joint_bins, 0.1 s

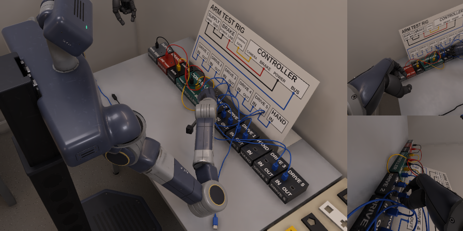R joints 44 54 -89 99 44 -36 -47, 554 -23 80, 74 4 -67, 2 100 7, 2, tips 15 36 125, 16 60 126, 6 45 62, -10 43 56, -22 41 51. L joints 92 80 -46 106 100 -94 21, 379 363 312, 0 -34 -94, -100 -1 0, 15, tips 16 -26 124, 15 -68 125, 6 -43 74, -10 -40 66, -21 -39 60. Torso joints 537. Base. Camera -115 -774 1117, 35 57 -74, 85 -53 0

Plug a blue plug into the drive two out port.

128 128 127 127 128 129 127 0 128 128 128 128 128 128 128 128 128 128 128 128 128 128 128 128 128 128 128 128 128 128 38 128 128 128 128 128 128 128 128 128 128 128 128 128 128 128 128 128 128 128
